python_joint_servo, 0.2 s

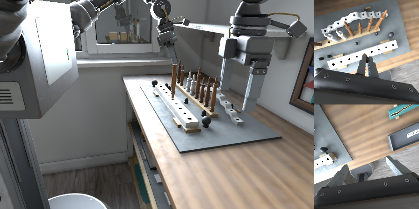R joints 130 21 -129 85 -71 39 148, 577 -247 1035, 0 0 -100, 0 -100 0, 110. L joints 128 37 -114 119 -66 8 153, 525 224 1006, 32 -12 -94, -33 -94 0, 8. Torso joints 637. Base. Camera 372 -642 1187, 9 91 -41, 100 -8 3
right.servo_j([2.272, 0.361, -2.245, 1.487, -1.248, 0.677, 2.583])
right.gripper.move(0.110)
left.servo_j([2.231, 0.649, -1.984, 2.085, -1.145, 0.148, 2.669])
left.gripper.move(0.008)
torso.move(0.637)
base.move(0.000, 0.000, 0.000)

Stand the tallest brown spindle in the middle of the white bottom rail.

left.servo_j([2.224, 0.650, -1.986, 2.086, -1.143, 0.139, 2.669])
left.gripper.move(0.000)
